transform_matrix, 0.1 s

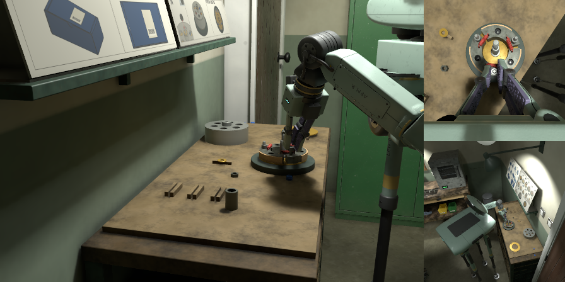R 501 -19 948, 0 -42 -91, -100 0 0, 12. Camera 997 931 1244, -29 -92 -27, -95 30 -1
matrix: 0.000 -1.000 0.002 0.501 -0.906 -0.001 -0.423 -0.019 0.423 -0.002 -0.906 0.948; gripper: 0.012

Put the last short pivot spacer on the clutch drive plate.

matrix: 0.000 -1.000 0.002 0.501 -0.906 -0.001 -0.423 -0.019 0.423 -0.002 -0.906 0.939; gripper: 0.007
